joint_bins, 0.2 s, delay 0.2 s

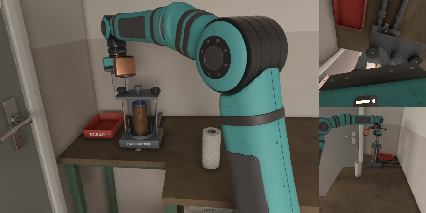R joints -1 12 78 0 89 -167, 779 17 229, 0 0 -100, -21 -98 0, 32. Camera -50 324 469, 81 -47 -35, -51 -86 -4

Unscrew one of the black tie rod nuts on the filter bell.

128 128 128 128 128 127 100
